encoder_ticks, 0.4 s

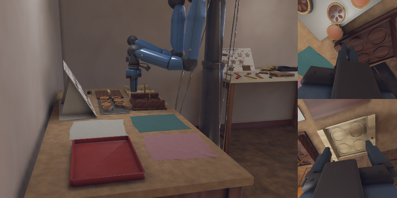R joints 12 -7 122 0 -114 -12, 369 -276 155, 0 0 -100, 0 -100 0, 94. L joints -21 -2 108 0 -106 -17, 395 96 111, 0 0 -100, -62 -79 0, 10. Torso joints 802. Base. Camera 546 1728 460, -14 -96 -24, -99 14 1
2182,1964,3432,2047,749,1913,94,1810,2020,3281,2046,842,1853,10,802,0,0,2048

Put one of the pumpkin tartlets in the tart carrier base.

2182,1964,3433,2047,749,1913,94,1859,2049,3226,2047,869,1978,70,802,0,0,2048
